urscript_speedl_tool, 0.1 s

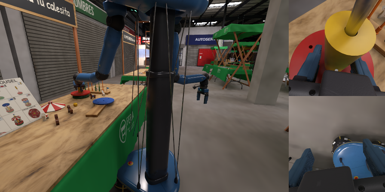R 547 397 1196, 0 100 0, 24 0 -97, 94. L -654 314 1320, -33 61 72, 91 0 41, 56. Base. Camera 1168, 0 28 96, 100 -1 0

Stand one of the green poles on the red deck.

speedl(in_tool([0.000, 0.000, 0.000, 0.00, 0.00, 0.00]), a=5) # right
rq_move(0) # right
speedl(in_tool([-0.012, -0.002, -0.028, 0.00, 0.00, 0.00]), a=5) # left
rq_move(104) # left
set_base([0.000, 0.000, 0.00])
